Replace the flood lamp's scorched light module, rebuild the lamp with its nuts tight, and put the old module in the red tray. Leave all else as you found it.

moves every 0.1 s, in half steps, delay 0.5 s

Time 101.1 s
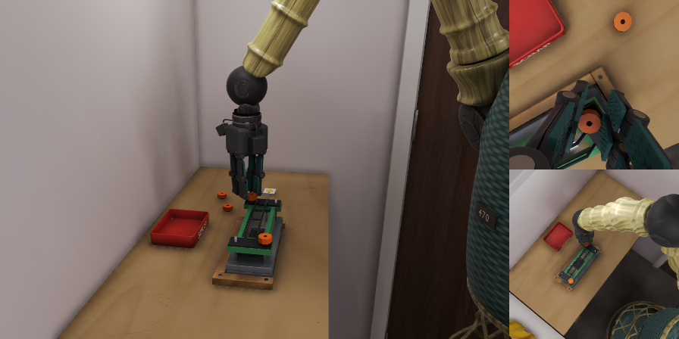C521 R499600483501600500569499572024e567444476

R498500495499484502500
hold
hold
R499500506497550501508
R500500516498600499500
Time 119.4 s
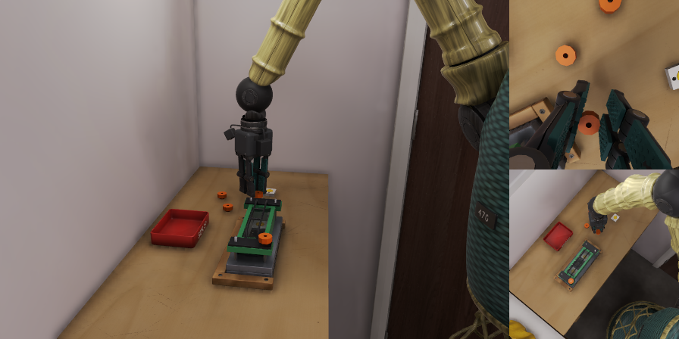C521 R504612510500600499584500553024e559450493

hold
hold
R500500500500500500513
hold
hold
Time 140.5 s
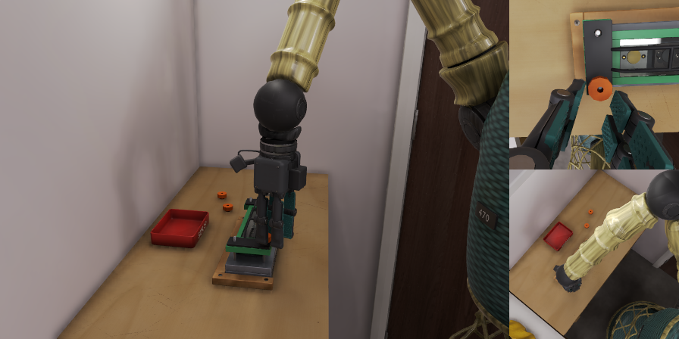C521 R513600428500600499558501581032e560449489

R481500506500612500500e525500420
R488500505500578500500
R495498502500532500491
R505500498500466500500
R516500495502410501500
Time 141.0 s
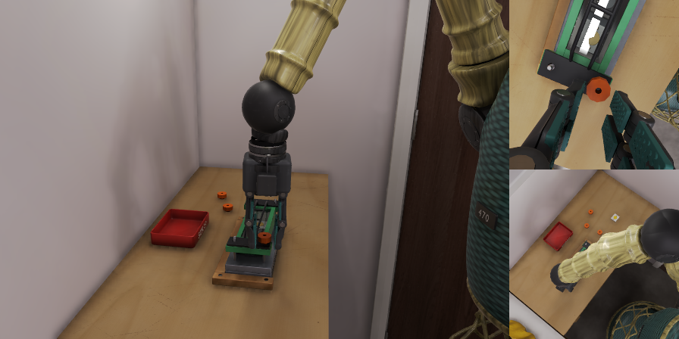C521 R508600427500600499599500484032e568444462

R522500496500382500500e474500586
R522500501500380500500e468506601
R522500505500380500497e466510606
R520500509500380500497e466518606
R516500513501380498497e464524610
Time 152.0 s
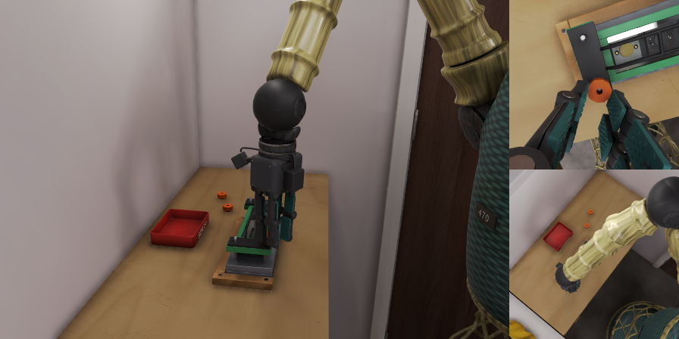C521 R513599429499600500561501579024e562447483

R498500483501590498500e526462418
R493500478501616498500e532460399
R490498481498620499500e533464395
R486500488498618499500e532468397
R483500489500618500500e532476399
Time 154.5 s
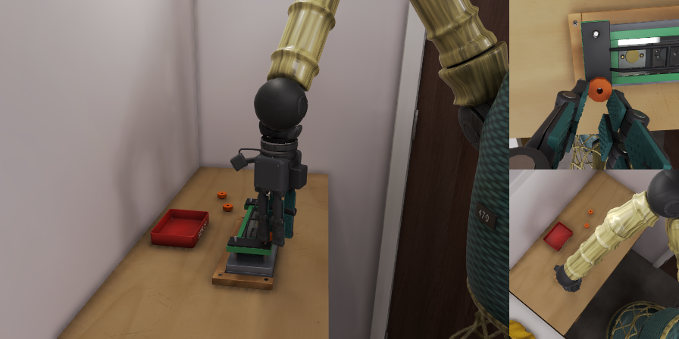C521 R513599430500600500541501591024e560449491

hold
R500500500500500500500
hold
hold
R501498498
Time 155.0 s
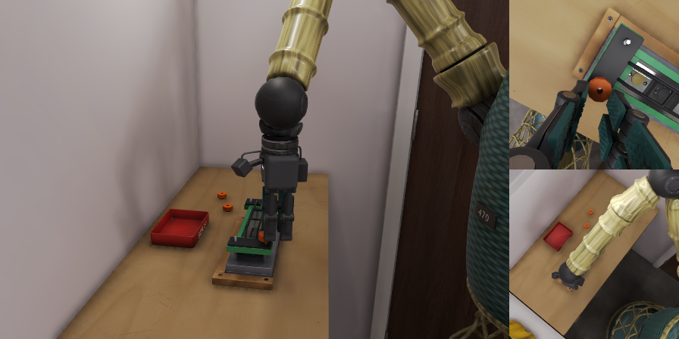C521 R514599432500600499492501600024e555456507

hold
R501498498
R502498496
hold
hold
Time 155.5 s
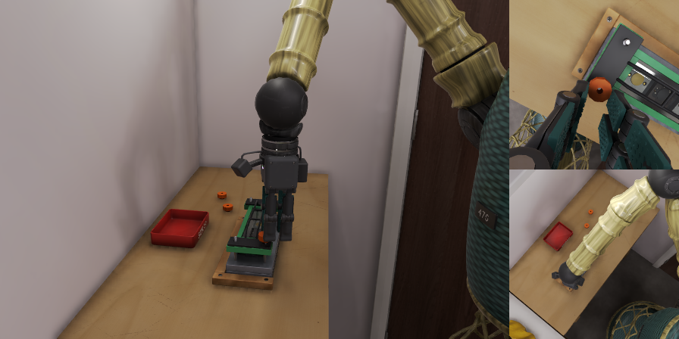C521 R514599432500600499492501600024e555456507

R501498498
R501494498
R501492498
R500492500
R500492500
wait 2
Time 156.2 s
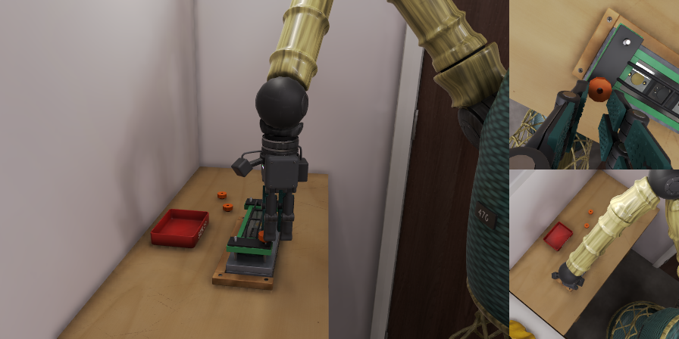C521 R514599432500600500493500600024e555456506

hold
hold
hold
R500502500
hold
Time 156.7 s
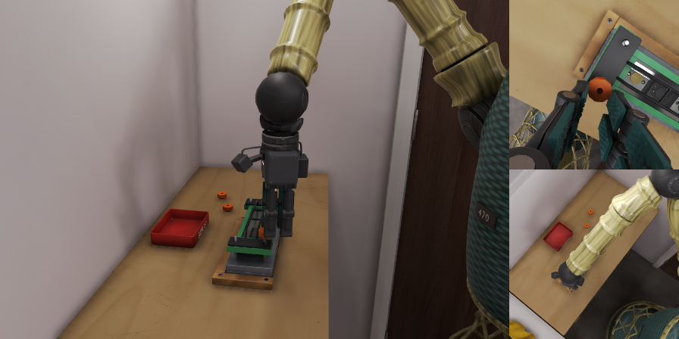C521 R514597432500600499492501600024e556455507

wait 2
Re506494489
Re518476462
Re529464438
Re532462431
Re530468432
Re529472434
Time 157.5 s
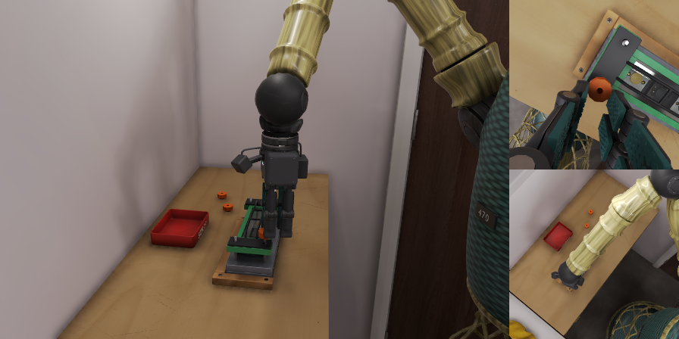C521 R514598432500600499492501600024e556455506

Re528476435
Re528478435
R503500499e527482437
Re524486443
hold
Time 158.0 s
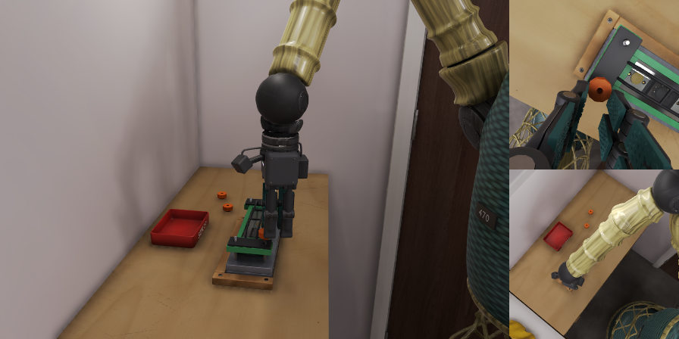C521 R514597432500600499492501600024e562448493

hold
hold
R499486502500500500494
R499472502501500498500
R497464510501502498500
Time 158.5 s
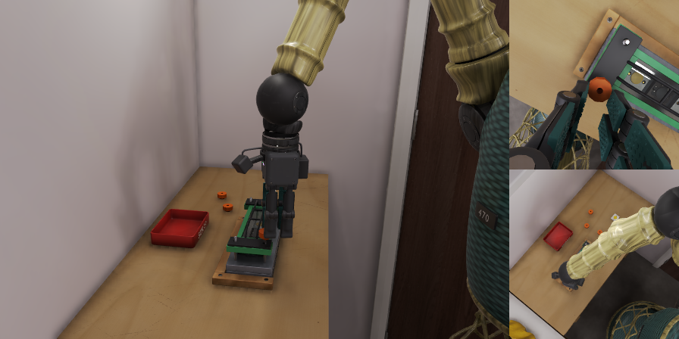C521 R514598432500600499493501600024e569442476

R495468522500506500500
R493482542500512500500
R490492561500518500500
R486502581500524500500
R485506596500528500500
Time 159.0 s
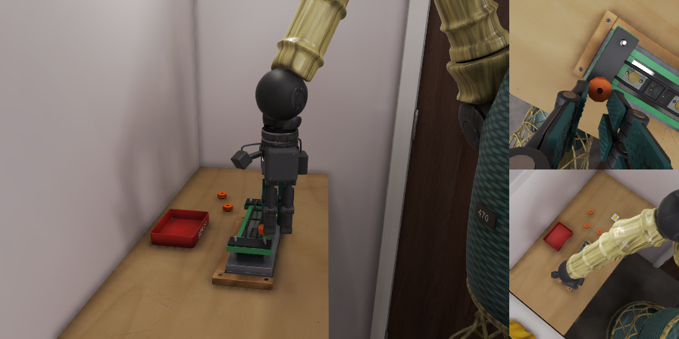C521 R514595432500600500493500600024e572441477

R484506602502530501500
R484506602502530501500
R484506602503530499500
R483506604503530499500
R483510604502532501500e499506536
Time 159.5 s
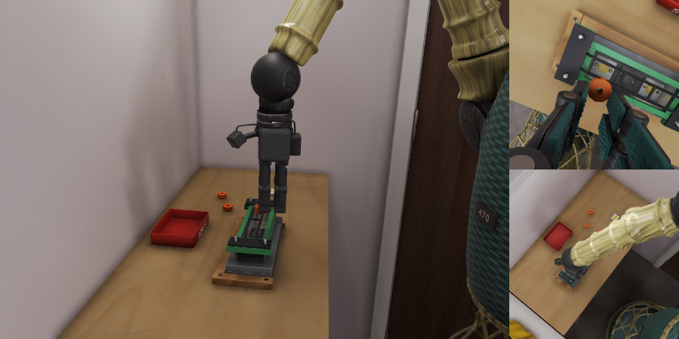C521 R511591445500600499506501600024e576439485

R483514604502532501500e494510537
R484522602503530499500
R483528600503530499500
R484532598502530501500
R484534598502528501500
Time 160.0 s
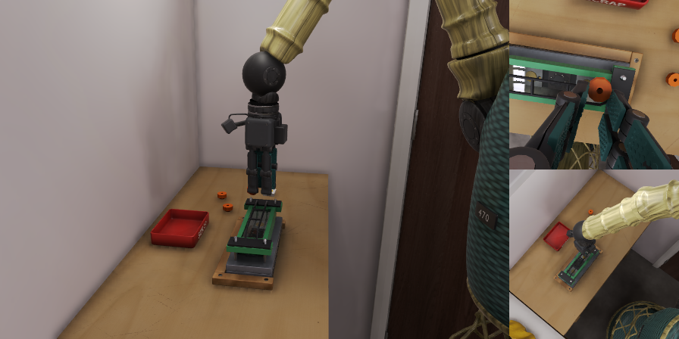C521 R507593476500600499536501593024e578440498

R483534600502528501500
R484536598502530501500e474528540
R485534596502528501500
R486534594502528501500
R485532583500524500500
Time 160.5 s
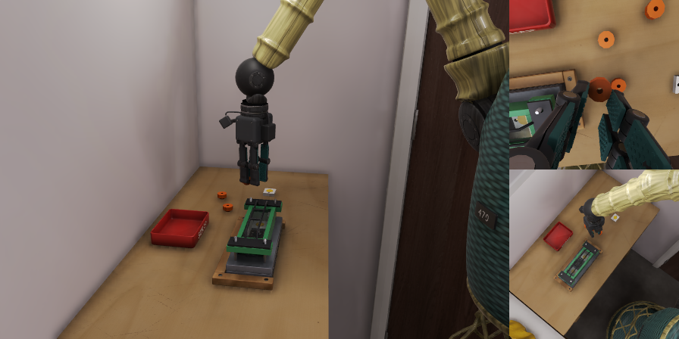C521 R504599500500600499559501581024e574444506

R487530566502520501500
R492532544502514501500
R497536523502508501500
R497534510
R498526504
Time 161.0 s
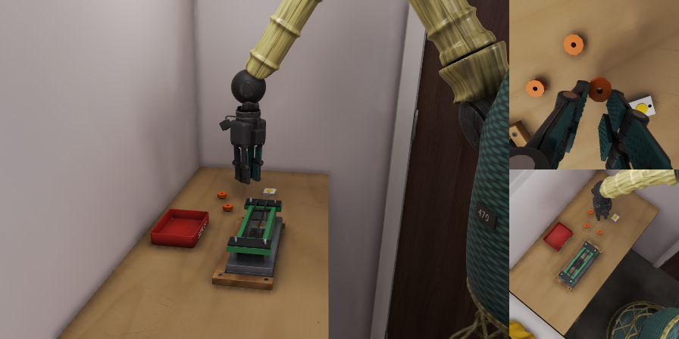C521 R500608527500600499578501563024e568452518

R501512498500500500500
hold
R499500497
hold
hold
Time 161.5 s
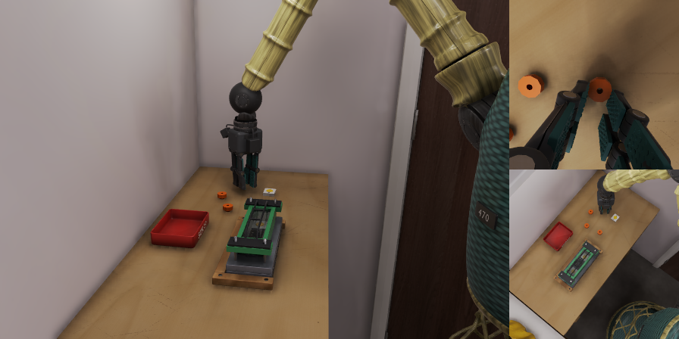C521 R498618538500600499584501554024e561458523

hold
R501500498500500500513
hold
hold
hold
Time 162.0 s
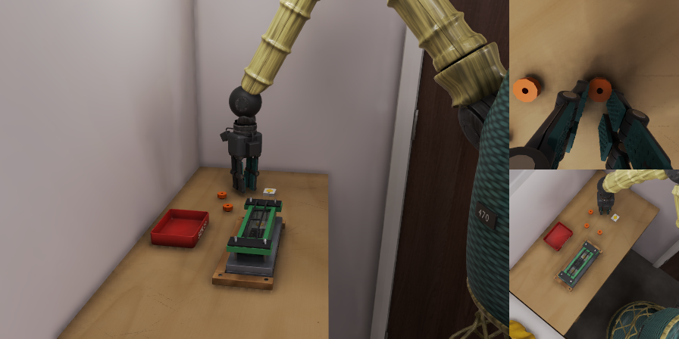C521 R498619538500600499584500554024e560459523

R500490500
R501472498
R502458488500502500504
R504454471500506500500
R504458446500514500508e517470455
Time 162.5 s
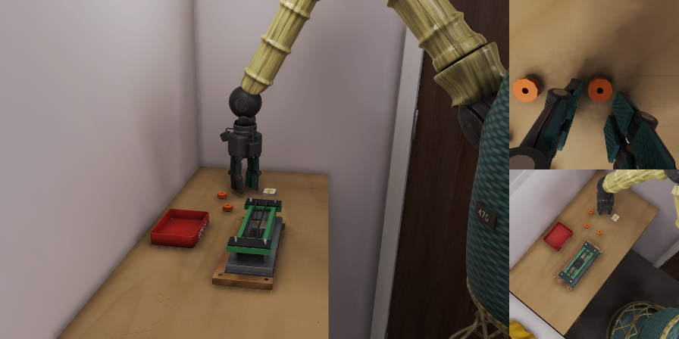C521 R498619538500600499584500554037e560459523

R507466420501520498500e510468435
R507468402501522498509e507468420
R508468396500524500500e509470412
R511468395498524499509
R511470395498524499500
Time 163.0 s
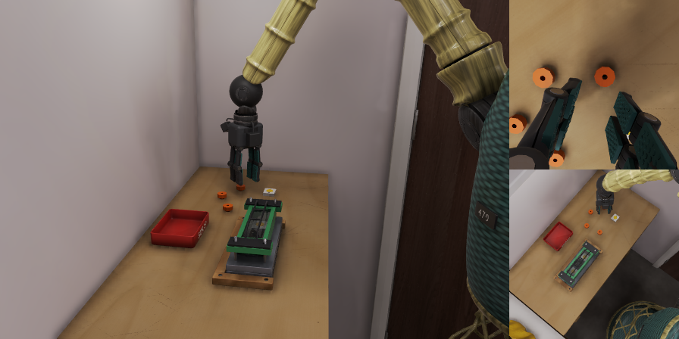C521 R498611534499600499586501551044e564455519

R508470396498526499507
R509474394498526499500
R509478394497524501503
R509484394497524501500
R508490391498526499500e515494417
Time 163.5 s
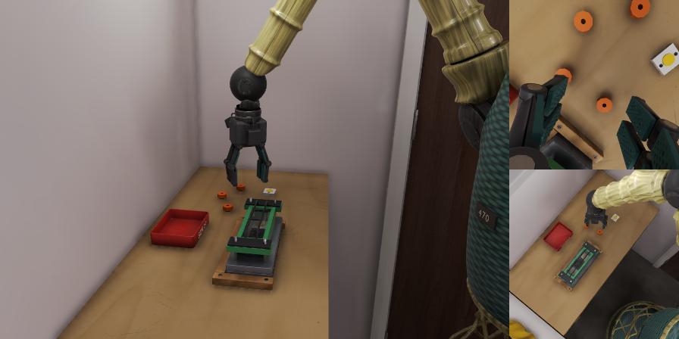C521 R500602508500600500595500531068e567446498

R508494391498526499500
R508498393498524499500
R508498396497524501500
R508498413497520501500
R506498438498514499500
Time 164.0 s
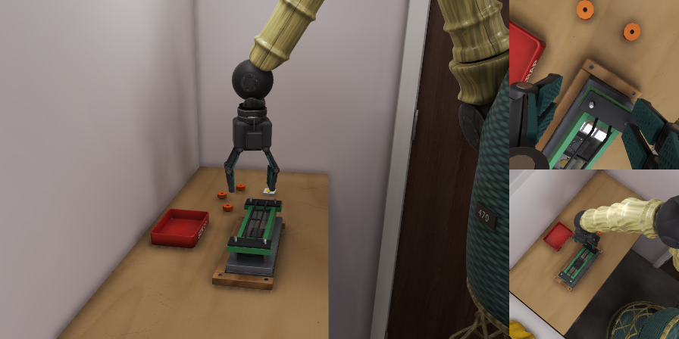C521 R502596476500600500600500505078e572441467

R502500462498510499500
hold
R499500497
hold
hold
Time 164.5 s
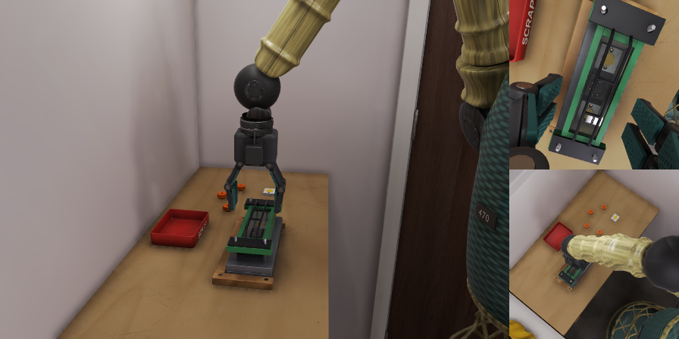C521 R504596452500600500599500486079e576442446

R501516507
R501534514
R502548522
R503552524
R505544521
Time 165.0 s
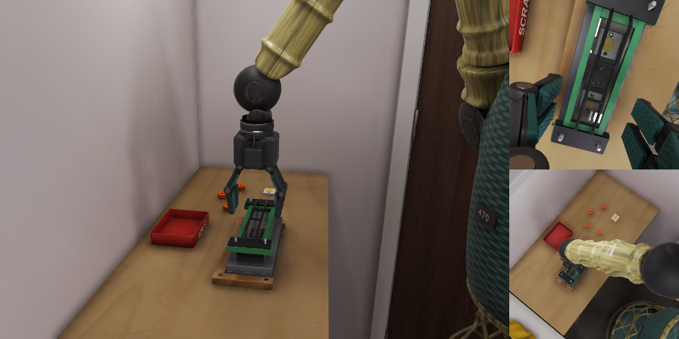C521 R504596450500600499599500483079e577442445

R504530514
R502514505
R502504501502500501483
R500500500
hold
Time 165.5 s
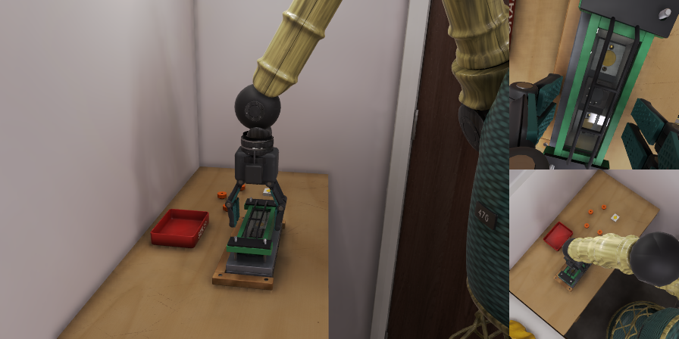C521 R505607455501600499599499483079e568446448

hold
R500500500500500500493
hold
hold
hold
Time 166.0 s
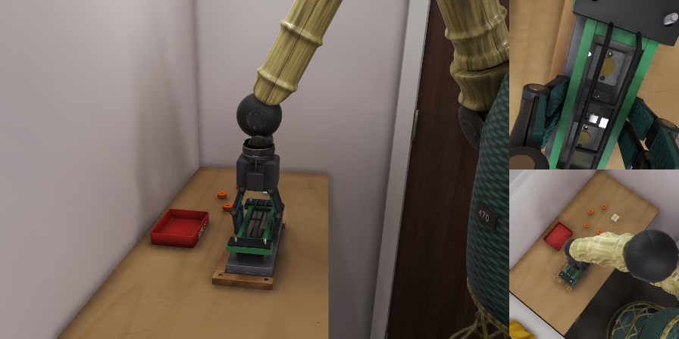C521 R505610456500600500599500483061e565448449

R500498500500500500494
hold
hold
hold
hold
hold
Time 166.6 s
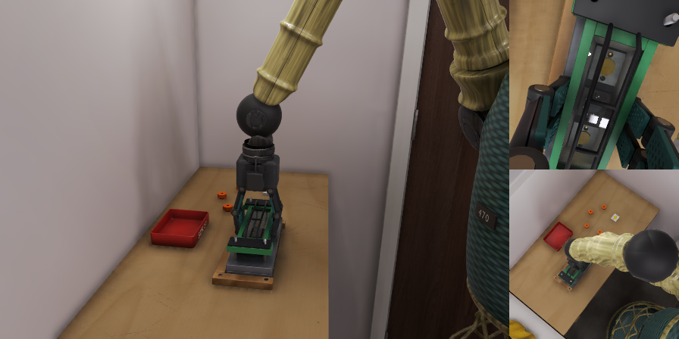C521 R505610456500600500599500483059e565448449

hold
R500484500
R500470500e525484509
R501456498e537478506
R501448498e544476499
R498442499e546476495
R496446498e541480495
R489458492
R478474481
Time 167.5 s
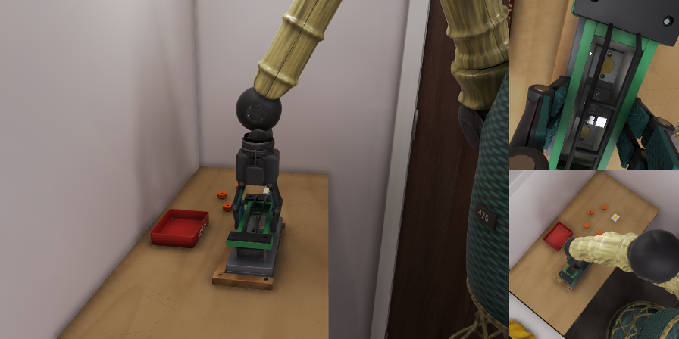C521 R505606456500600499599500484059e567446450

R461490468500500500500
R444502456
R431508447
R422514442e444530495
R421524440e436536500
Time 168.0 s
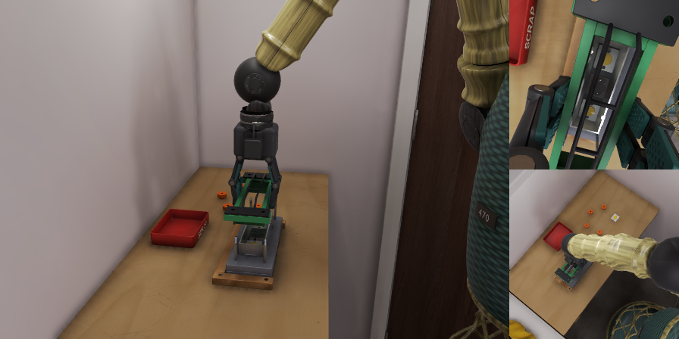C521 R503593455500600499599500483059e578441449

R424534443e433544489
R427548445e428550498
R434556446e427554497
R441560457
R453556466
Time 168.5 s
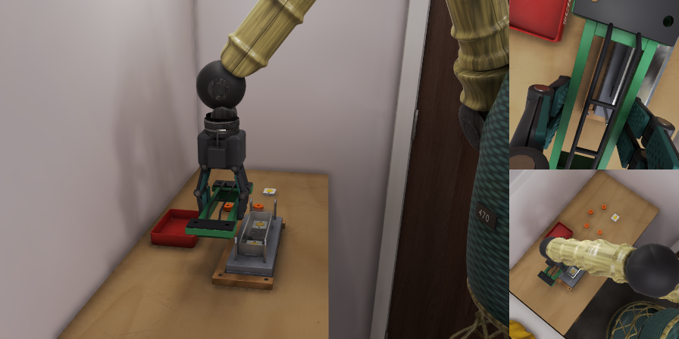C521 R484595440501600500599499483059e565449442

R470552475
R483550484
R494540494
R498526499
R502512501
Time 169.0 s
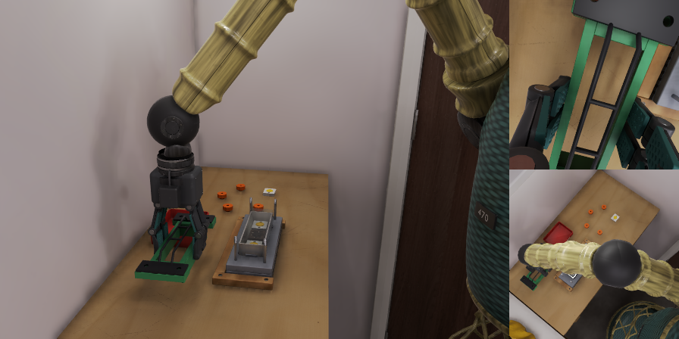C521 R468608429501600500599499483059e550461440

hold
hold
R500500500500500500511
hold
hold
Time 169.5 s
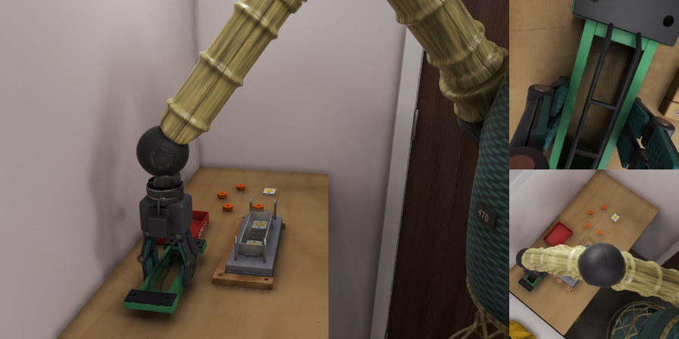C521 R464619426500600500599500484059e542469437

R500498500
R500496500
R500480500
R502460501
R504436502
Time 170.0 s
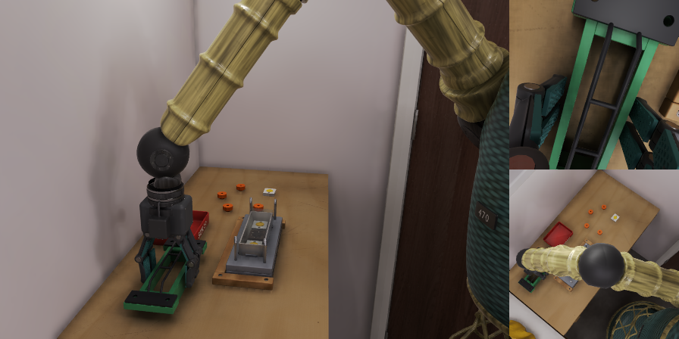C521 R464619426500600500599500483071e542470436

R509426505e536456526
R524434515e540452535
R546452529
R568464543
R584470552
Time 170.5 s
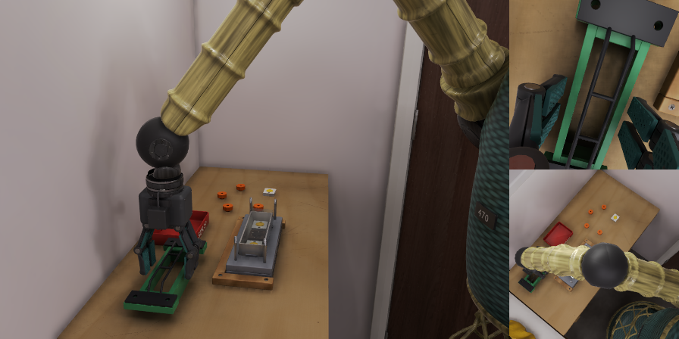C521 R465613426500600499599500483071e544467437

R593482559
R592496561500500500497
R590510560
R586516555e528474540
R567516540e517484532
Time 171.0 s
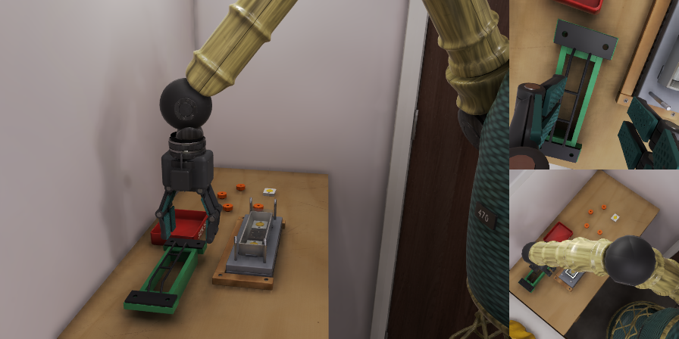C521 R476599433499600499599500484071e556455444

R544512528e510492519
R522508514e504498505
hold
hold
hold
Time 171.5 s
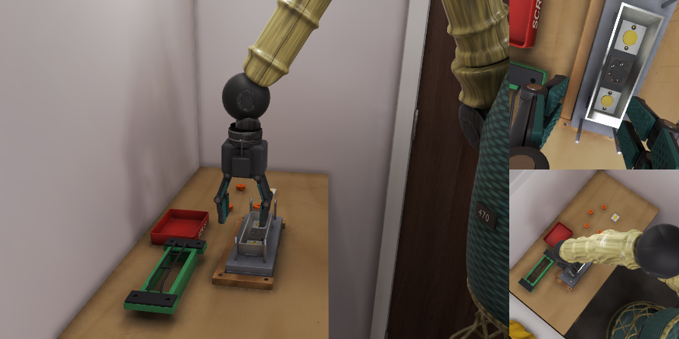C521 R500600448499600499599501483068e569444454

R502508505
R502518513
R502526517
R503528520
R503524515
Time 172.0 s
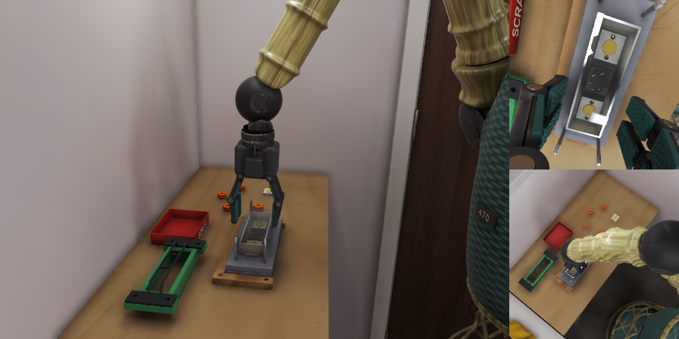C521 R504601451499600499599500484068e571443456

R502518510
R500510504
R501504503500500500478
hold
hold
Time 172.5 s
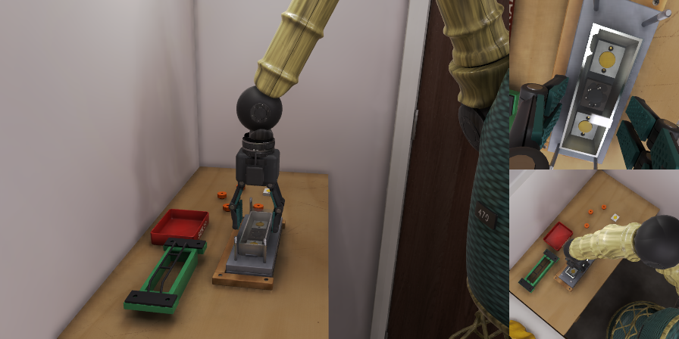C521 R505607455500600499599500483068e567445458

hold
hold
R501498498500500500494
hold
hold
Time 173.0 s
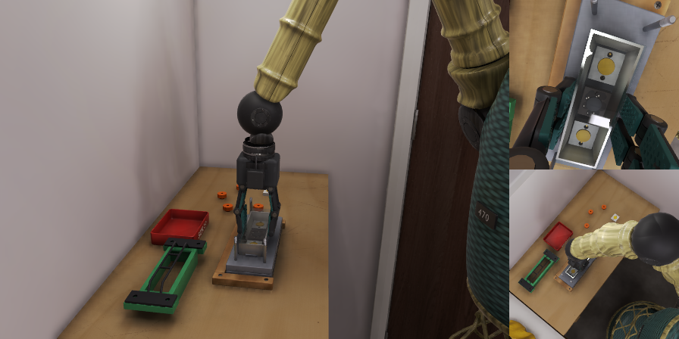C521 R505609456500600499599500484050e564446459

R500500500
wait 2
R500486500
R500470500
R500454500
R501446503501498498500
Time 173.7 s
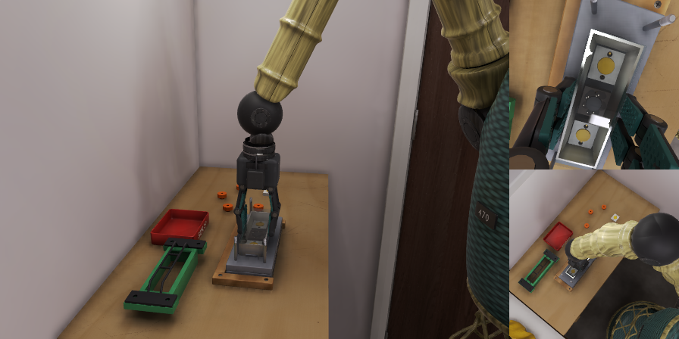C521 R505609456500600499599500484050e564446459

R499446511501494498500
R496454525500490500500
R496468546500482500500
R495480565500474500500e507492572
R491492584500466500500e496498591
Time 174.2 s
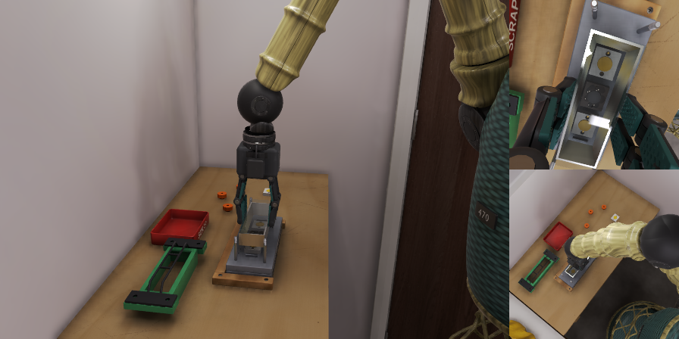C521 R505600456500600499599500484050e572442459

R488498598500460500500e494504599
R489500605502456501500e498508601
R488500607502456501500e501510600
R488500607502456501500e503514599
R489504605503458499500e505518600
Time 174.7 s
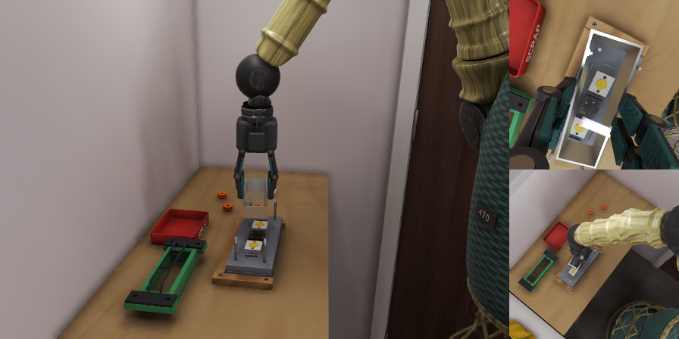C521 R504593470500600499600500504050e576439475

R489510605503458499500
R487514604502456501500
R490522604502456501500
R488526603502458501500e504538595
R488528603502458501500e505542596
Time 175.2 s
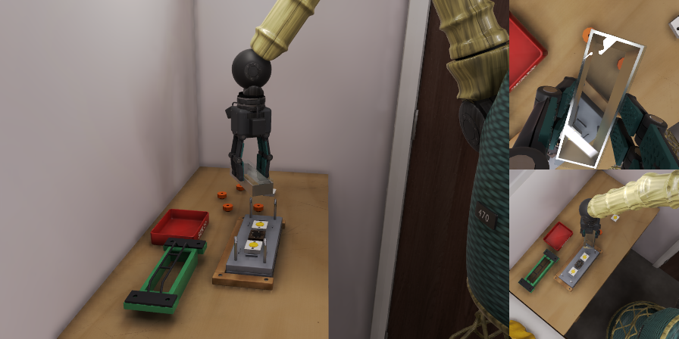C521 R501593499501600499590500543050e577442504

R488528603502458501500e507544592
R488528603502458501500e511548590
R490526595502462501500e514546580
R493516560502476501500e508530548
Re502508513
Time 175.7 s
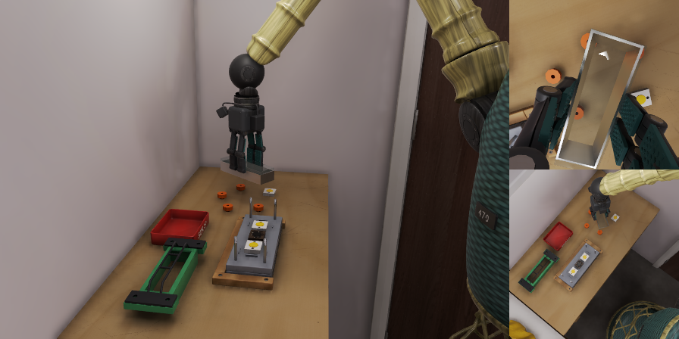C521 R499599527501600499566501575050e579452531

hold
R502494492
hold
hold
hold
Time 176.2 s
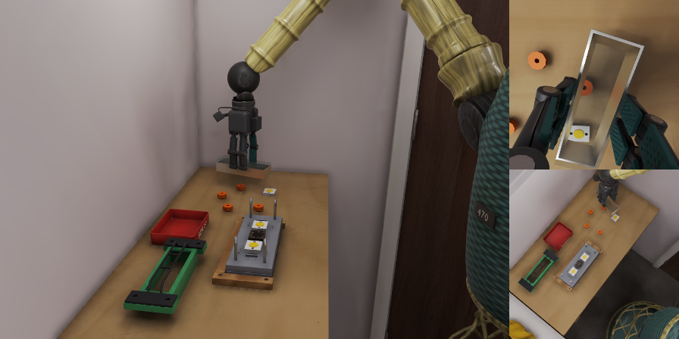C521 R497605546500600498544501590050e581462548

R500500500
hold
hold
hold
hold
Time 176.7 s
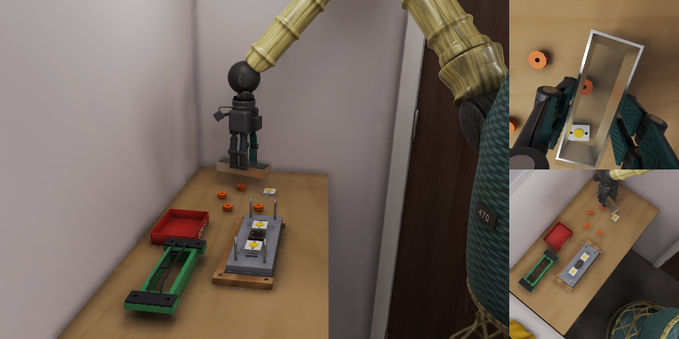C521 R497605545500600499544501590050e581461547

R500500500500498500500e492492485
R501498498e480480457
Re471474439
Re470474434
Re469478436
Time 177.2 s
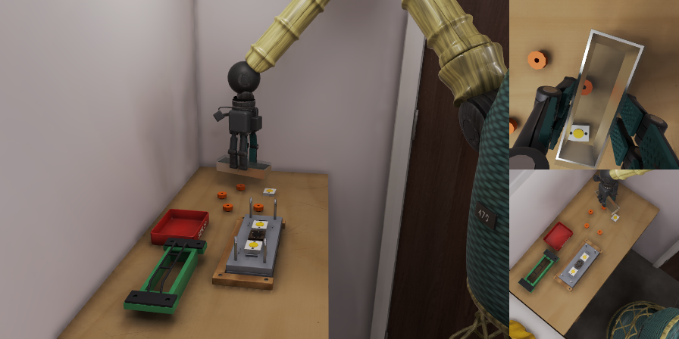C521 R497605545500600499544501590050e581461547

Re468482437
Re470486438
Re470488438
Re470490441
R501498498e470492441
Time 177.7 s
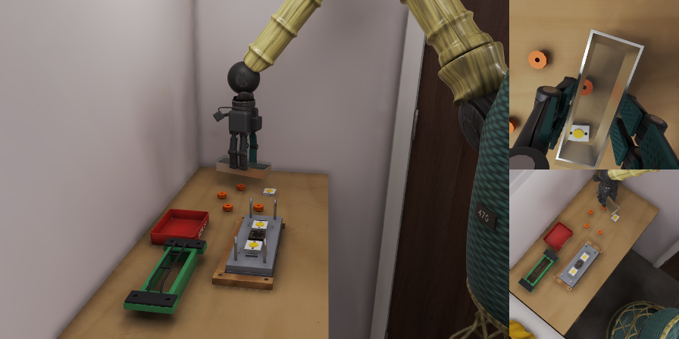C521 R497605545500600499543501590050e574456533

Re476496451
hold
hold
hold
hold
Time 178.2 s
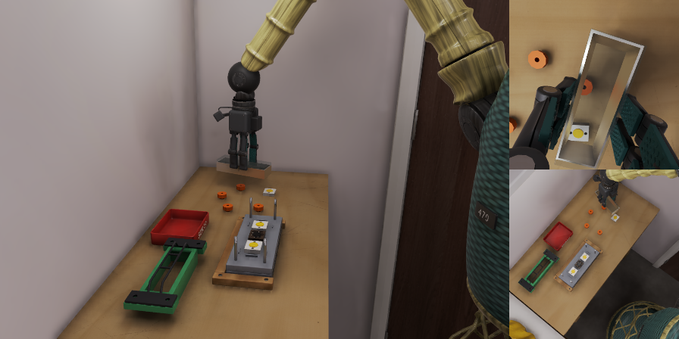C521 R497605545500600499544501590050e568453520

hold
R494510540500484500500
R490522578502468501500
R490528590500464500500
R493526573500472500500
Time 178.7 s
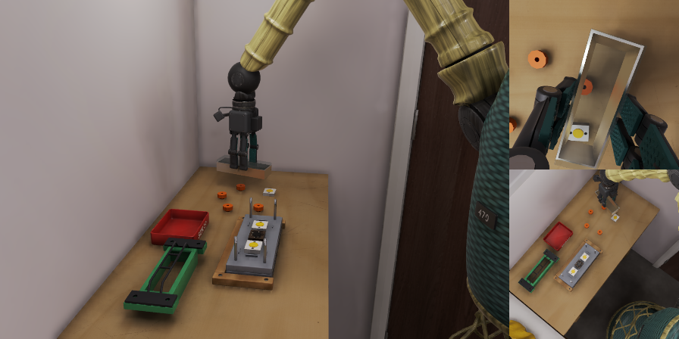C521 R497605546500600499544501590050e565452514

R497528544502480501500
R499532520504488502500
R499530506
R499524502
R502514501
